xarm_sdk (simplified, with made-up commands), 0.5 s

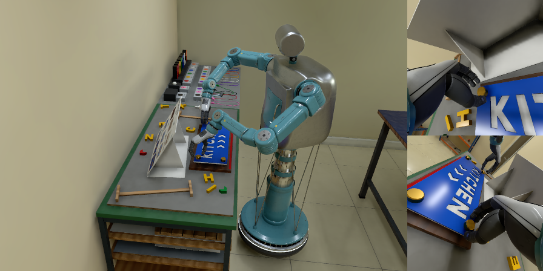R 437 -261 900, 2 2 -100, 47 88 2, 35, tips 16 21 124, 24 71 126, 6 72 126. L 550 113 913, 3 0 -100, -97 -23 -3, 35, tips 15 -22 125, 23 -72 126, 6 -72 125. Base. Camera 811 1461 1820, -18 -85 -50, -98 19 2
right.set_servo_cartesian([436.7, -261.1, 899.9, 178.7, 0.4, 152.1])
right.set_gripper_position(312)
right.move_thumb(15.5, 21.3, 124.0)
right.move_index(24.0, 71.4, 125.6)
right.move_middle(6.5, 71.7, 125.6)
left.set_servo_cartesian([550.0, 113.3, 913.0, -178.1, -0.3, -76.9])
left.set_gripper_position(311)
left.move_thumb(15.2, -21.6, 124.7)
left.move_index(23.4, -71.6, 125.9)
left.move_middle(6.2, -71.8, 125.5)
base.move(0.0, 0.0, 0.0)

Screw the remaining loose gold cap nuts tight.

right.set_servo_cartesian([434.9, -259.2, 900.2, 178.1, 0.2, 203.0])
right.set_gripper_position(310)
right.move_thumb(15.1, 20.8, 124.0)
right.move_index(24.0, 71.3, 125.6)
right.move_middle(6.5, 71.6, 125.7)
left.set_servo_cartesian([550.9, 113.2, 909.7, -178.0, 0.1, -32.5])
left.set_gripper_position(313)
left.move_thumb(15.4, -22.0, 124.8)
left.move_index(23.4, -71.7, 126.0)
left.move_middle(6.1, -71.6, 125.5)
base.move(0.0, -0.1, 0.0)
